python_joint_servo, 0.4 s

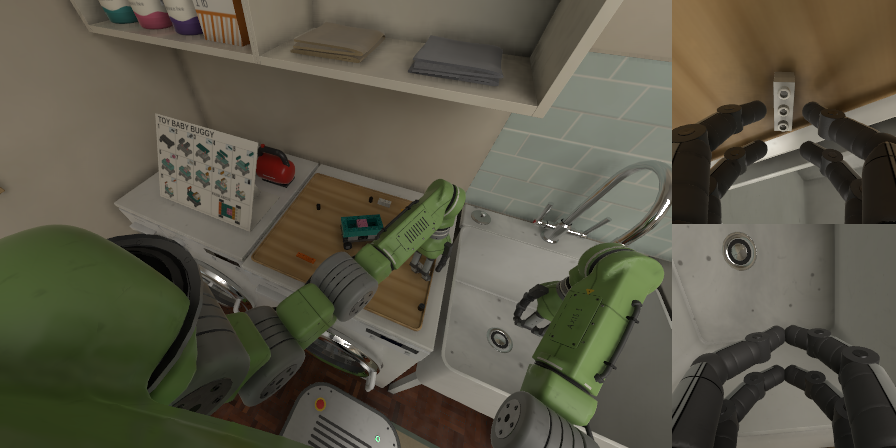R joints 15 -13 78 48 119 150 -72, 493 -291 66, 0 0 -100, -100 7 0, 0, tips 18 -5 146, 18 8 146, -18 7 145, -18 -6 146. L joints -23 20 56 26 146 128 -47, 548 -44 38, -10 -18 -98, 89 -46 -1, 28, tips 19 22 147, 18 -22 147, -18 -22 147, -18 22 147. Torso joints 691. Base. Camera 103 54 684, 57 27 -77, 43 -90 1
right.servo_j([0.261, -0.222, 1.364, 0.831, 2.085, 2.611, -1.253])
right.gripper.move(0.000)
right.move_thumb(0.018, -0.005, 0.146)
right.move_index(0.018, 0.008, 0.146)
right.move_middle(-0.018, 0.007, 0.145)
right.move_ring(-0.018, -0.006, 0.146)
left.servo_j([-0.405, 0.342, 0.972, 0.450, 2.546, 2.234, -0.825])
left.gripper.move(0.028)
left.move_thumb(0.019, 0.022, 0.147)
left.move_index(0.018, -0.022, 0.147)
left.move_middle(-0.018, -0.022, 0.147)
left.move_ring(-0.018, 0.022, 0.147)
torso.move(0.691)
base.move(0.000, 0.000, 0.000)

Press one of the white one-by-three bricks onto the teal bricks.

right.move_thumb(0.018, -0.003, 0.145)
right.move_index(0.018, 0.004, 0.145)
right.move_middle(-0.018, 0.003, 0.145)
right.move_ring(-0.018, -0.003, 0.144)
left.servo_j([-0.405, 0.337, 0.955, 0.460, 2.560, 2.211, -0.813])
left.gripper.move(0.027)
left.move_index(0.018, -0.021, 0.147)
